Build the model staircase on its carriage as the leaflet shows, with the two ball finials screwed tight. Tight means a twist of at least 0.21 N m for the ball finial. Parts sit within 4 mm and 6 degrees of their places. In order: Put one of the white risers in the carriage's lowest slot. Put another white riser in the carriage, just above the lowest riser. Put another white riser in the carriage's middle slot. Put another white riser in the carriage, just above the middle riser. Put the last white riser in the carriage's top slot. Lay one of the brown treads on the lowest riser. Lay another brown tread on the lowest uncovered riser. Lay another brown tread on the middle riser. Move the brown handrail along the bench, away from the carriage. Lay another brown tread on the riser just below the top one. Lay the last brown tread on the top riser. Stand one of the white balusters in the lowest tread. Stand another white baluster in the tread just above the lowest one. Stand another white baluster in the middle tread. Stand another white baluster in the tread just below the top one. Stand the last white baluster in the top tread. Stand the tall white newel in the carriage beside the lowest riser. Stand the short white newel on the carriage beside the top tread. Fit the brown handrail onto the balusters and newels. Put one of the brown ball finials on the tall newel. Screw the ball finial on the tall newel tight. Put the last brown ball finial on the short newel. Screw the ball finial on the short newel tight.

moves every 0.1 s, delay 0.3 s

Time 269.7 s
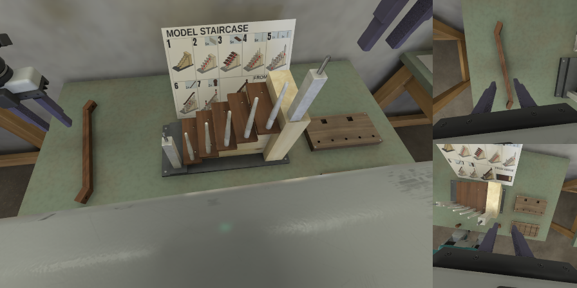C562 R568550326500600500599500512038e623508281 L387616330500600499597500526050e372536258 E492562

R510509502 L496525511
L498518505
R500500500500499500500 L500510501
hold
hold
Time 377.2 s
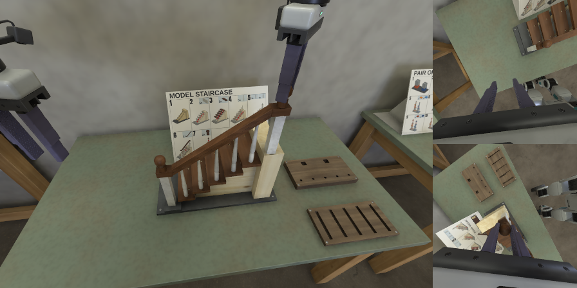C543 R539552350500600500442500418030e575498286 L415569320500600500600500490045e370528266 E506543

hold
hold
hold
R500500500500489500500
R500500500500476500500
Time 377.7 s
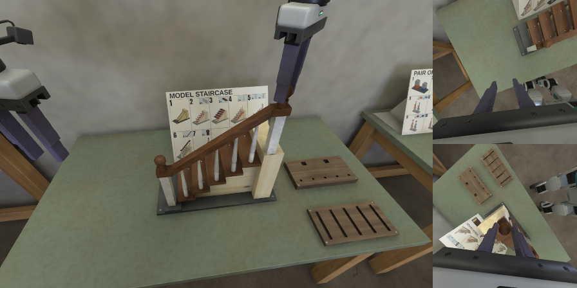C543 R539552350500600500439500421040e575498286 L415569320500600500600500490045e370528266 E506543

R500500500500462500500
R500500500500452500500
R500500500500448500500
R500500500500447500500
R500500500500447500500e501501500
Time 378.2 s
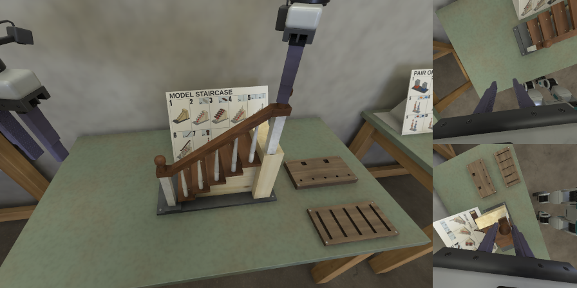C543 R539552350500600500469500405040e576499287 L415569320500600500600500490045e370528266 E506543

R500500500500447500500
R500500500500447501500
R500500500500447501500
R500500500500446500500
R500500500500446500500
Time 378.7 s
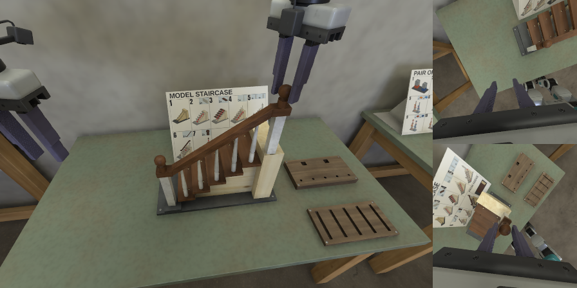C543 R539552350501600500563500422040e576500287 L415569320500600500600500490045e370528266 E506543

R499500500500447500500
R500500500500447500500
R500501500500447500500
R501501500500447500500
R500500500500447500500
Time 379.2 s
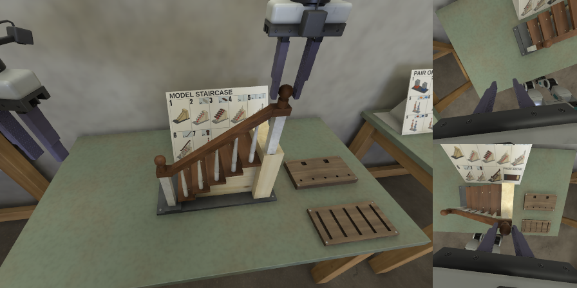C543 R539552350500600500599500512040e577503288 L415569320500600500600500490045e370528266 E506543

R500499500500447500500
R500500500499447500500
R500501500499447500500
R500500500500447500500
R500500500500446500500
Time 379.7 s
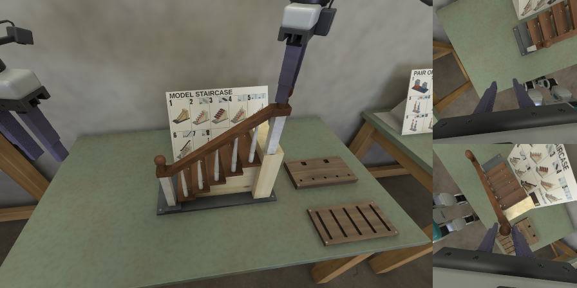C543 R539552350500600500543500591040e577505289 L415569320500600500600500490045e370528266 E506543

R500500500500446500500
R499500500499447501500
R500500500499447500500e499499500
R500500500500447500500
R500500500500447500500
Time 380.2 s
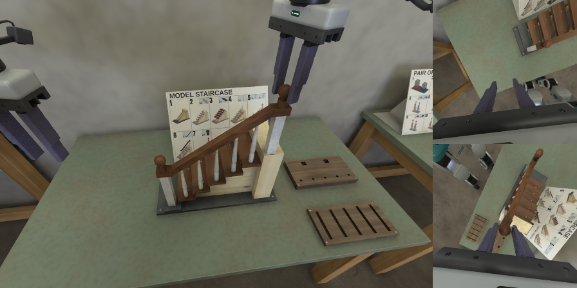C543 R539552350500600500446500584040e577507290 L415569320500600500600500490045e370528266 E506543

R500500500500449500500
R500500500500458500500
R500500500500470500460
R500500500500484500500
R500501500
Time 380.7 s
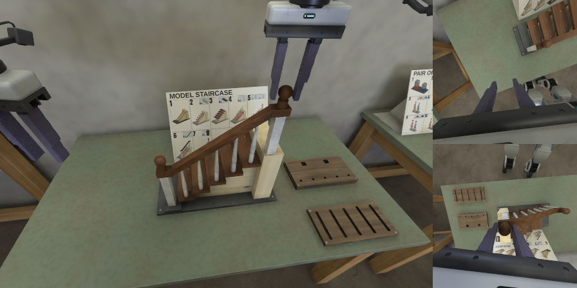C543 R539552350500600500400500500040e577508290 L415570320500600500600500490045e370529266 E506543

R500501500500499500500
hold
hold
hold
hold
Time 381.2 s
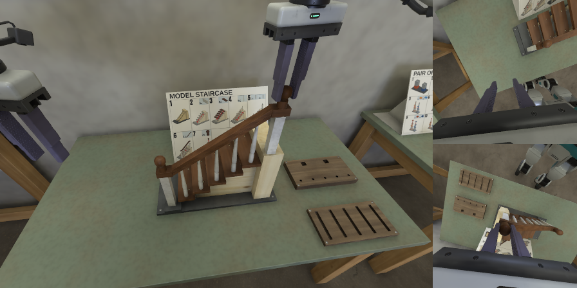C543 R539552350500600500404500471030e578508290 L415570320500600500600500490045e370528266 E506543

R500501500500510500500
R500501500500522500500
R500501500500534500500
R500501500500541500500
R500501500500534500500
R500501500500522500500
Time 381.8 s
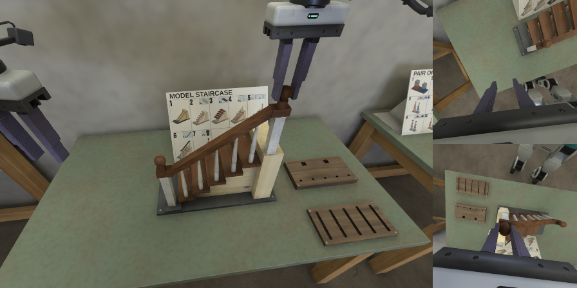C543 R539552350500600500400500493030e578508290 L415570320500600500600500490045e370529266 E506543

R500501500500517500500
R500501500500516500500
R500501500499516500500
R500501500499518500500
R500501500500528499500
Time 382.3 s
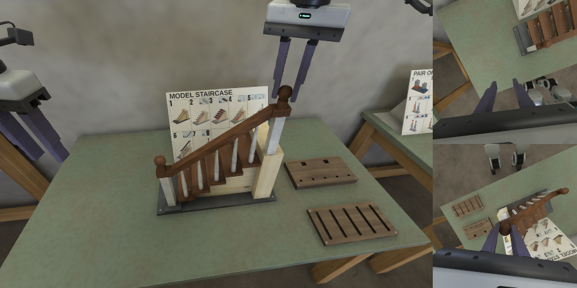C543 R539552350500600500410500543030e578508290 L415570320500600500600500490045e370529266 E506543

R500501500500540499500
R500501500500546500500
R500501500500545500500
R500501500500534500500
R500501500499523500500
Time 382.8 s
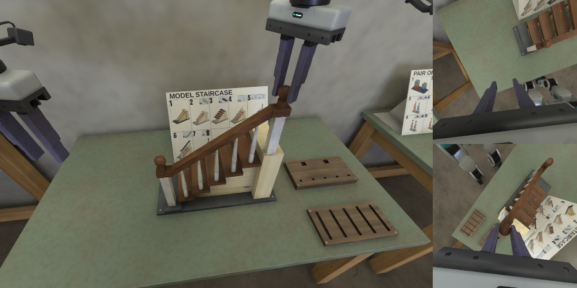C543 R539552351500600500446500584030e578507290 L415570320500600500600500490045e370529266 E506543

R500501500499517500500e498496498
R500501499500515500500
R500501499500515500500
R500501500499518500500
R500501500499529500500
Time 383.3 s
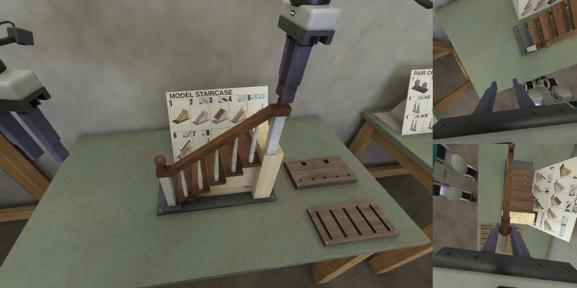C543 R539552351500600500495500600030e578506290 L415570320500600500600500490045e370528266 E506543

R499501500499539500500
R500501500500538500500
R500500499500531500500
R500500500499521500500
R499500500499513500500
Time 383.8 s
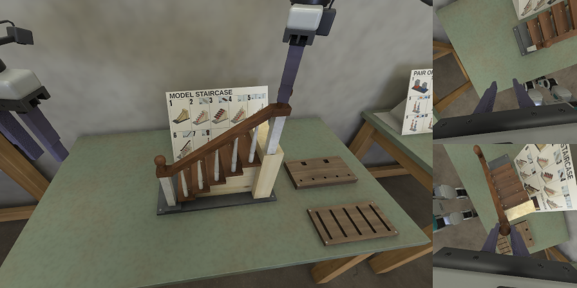C543 R539552351500600500546500589030e577505289 L415569320500600500600500490045e370528266 E506543

R499500499500510500500
R500500499500509500500
R500500500499509500500
R499500500499511500500
R499500500500517500500
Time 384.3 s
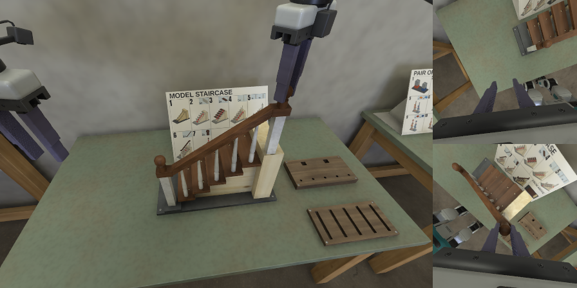C543 R539552350500600500573500569030e578504289 L415569320500600500600500490045e370528266 E506543

R499500499500524500500
R499500500500527500500
R499500500500527500500
R499500500500521500500
R499500500500513500500
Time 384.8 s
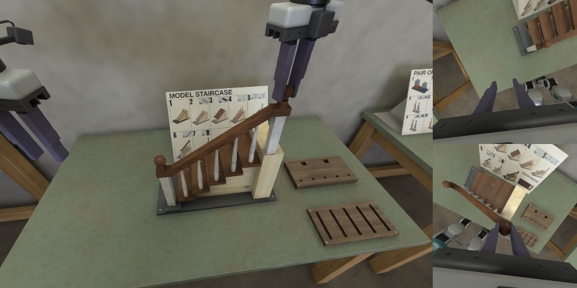C543 R539552350500600500591500542030e577504289 L415569320500600500600500490045e370528266 E506543

R500500500500499500500
hold
hold
R500500500500499500500
hold
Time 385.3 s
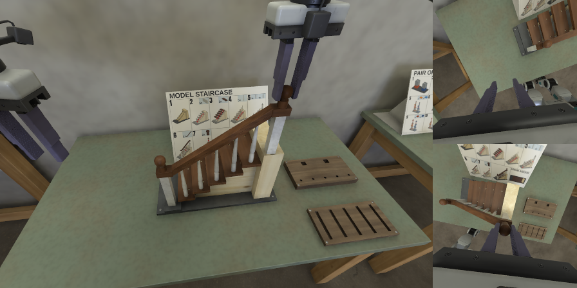C543 R539552350500600500598500521030e577503289 L415569320500600500600500490045e370528266 E506543

hold
R500500500500507500500
R500500500500517500500
R499500500500517500500
hold
R500500500500503500500
hold
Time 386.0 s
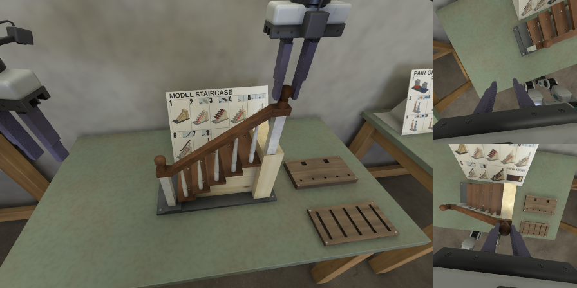C543 R539552350500600500600500507030e577503288 L415569320500600500600500490045e370528266 E506543

R500500500500501500516
hold
hold
hold
hold
R500494500
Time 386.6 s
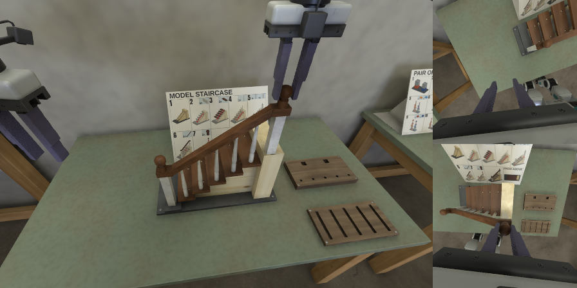C543 R539552350500600500600500503029e577503288 L415569320500600500600500490045e370528266 E506543

R500485499
R502480493
R505480485
R513484471
R520489455e547485474
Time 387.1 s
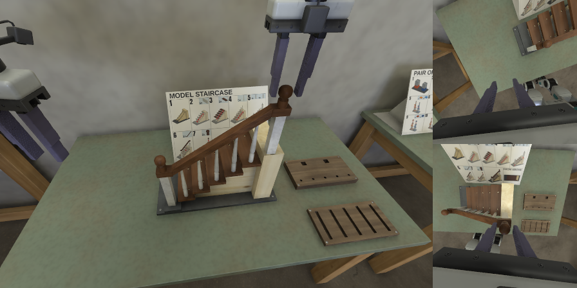C543 R539549350500600500600500502045e576502288 L415569320500600500600500490045e370528266 E506543

R522492447e550485467
R521493446e544491468
R517495457e533497475
R512497470e521499483
R506498484
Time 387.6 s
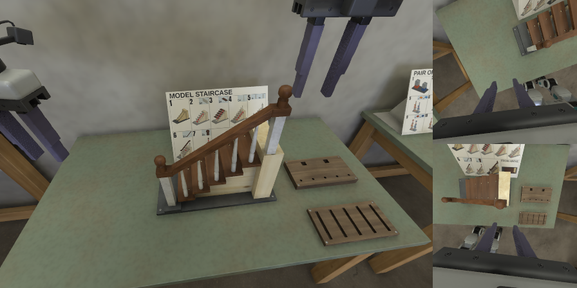C543 R547541332500600501600500503045e594495277 L415569320500600500600500490045e370528266 E506543

R502499494
hold
hold
hold
hold
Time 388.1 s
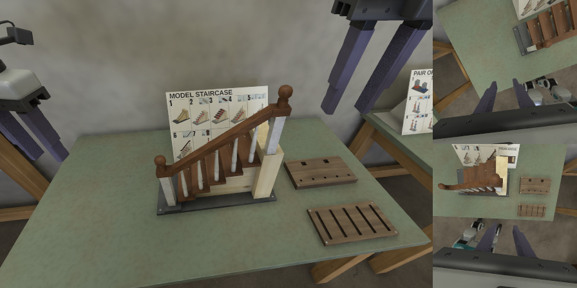C543 R552539318500600500600500503045e605494269 L415569320500600500600500490045e370528266 E506543

hold
hold
hold
hold
hold
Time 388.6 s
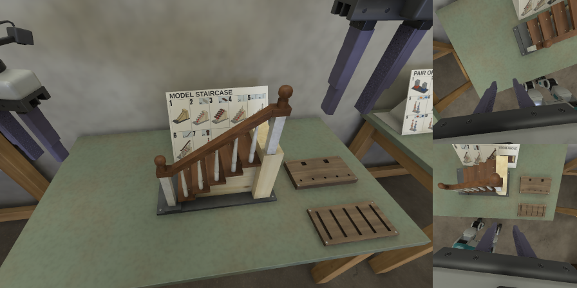C543 R552540318500600500600500503045e604494269 L415569320500600500600500490045e370528266 E506543

hold
hold
hold
hold
hold
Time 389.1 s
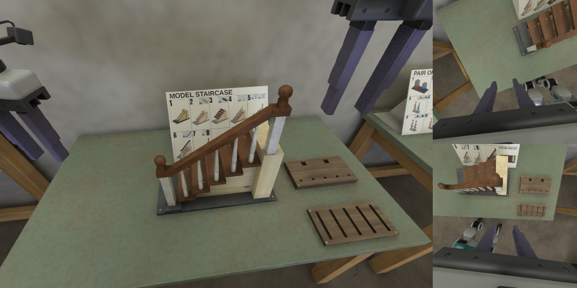C543 R552540318500600500600500503045e604494269 L415569320500600500600500490045e370528266 E506543

done
